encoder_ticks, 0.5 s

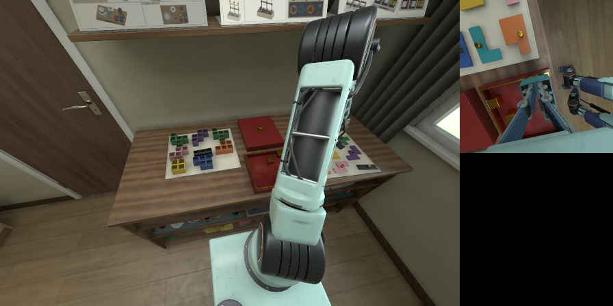R joints 19 36 -31 113 29 38 21, 352 -316 115, 1 -1 -100, -100 0 -1, 6. Torso joints 381. Base. Camera -4 121 733, 63 -12 -77, -18 -98 0
2266,2458,1694,3335,2382,2480,2291,6,381,0,0,2048

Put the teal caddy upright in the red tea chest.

2265,2469,1710,3350,2397,2453,2288,0,381,0,0,2048
